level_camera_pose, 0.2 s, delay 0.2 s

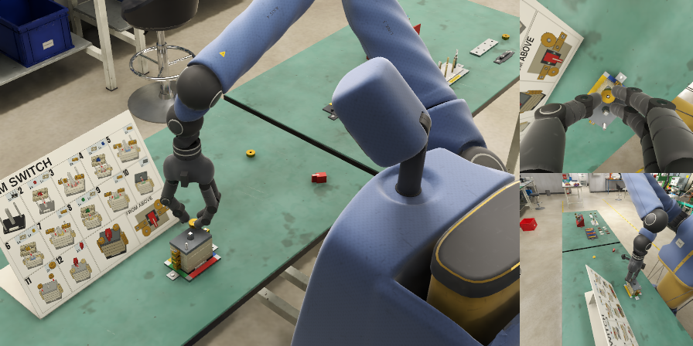R -155 1123 1275, 0 100 -1, 99 0 -14, 13, tips 0 -18 176, 15 17 178, -15 17 178. Base. Camera 1236, 0 62 79, 100 0 0
R461781569500600499599500486013t500500500i500500500m500500500 B500500500

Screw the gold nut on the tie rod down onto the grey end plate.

R461781568500600499579501561013
